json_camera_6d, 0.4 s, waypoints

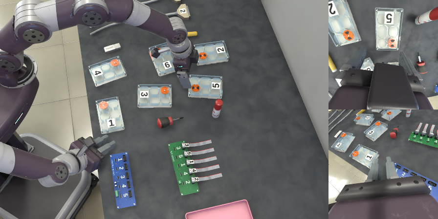R -177 103 1215, 53 -30 79, 76 58 -29, 20. L 89 -128 1357, 25 49 83, -23 87 -44, 94. Camera 2027, 1 -45 -89
{"right": {"position": [-0.177, 0.103, 1.215], "rotation": [0.373, -0.753, -0.542, 0.759, 0.584, -0.287], "gripper": 0.020}, "left": {"position": [0.089, -0.128, 1.357], "rotation": [0.940, 0.077, -0.332, -0.226, 0.869, -0.439], "gripper": 0.094}}

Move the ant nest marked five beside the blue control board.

{"right": {"position": [-0.165, 0.167, 1.192], "rotation": [0.381, -0.724, -0.574, 0.714, 0.625, -0.315], "gripper": 0.020}, "left": {"position": [0.150, -0.103, 1.362], "rotation": [0.910, -0.138, -0.390, -0.058, 0.891, -0.451], "gripper": 0.094}}
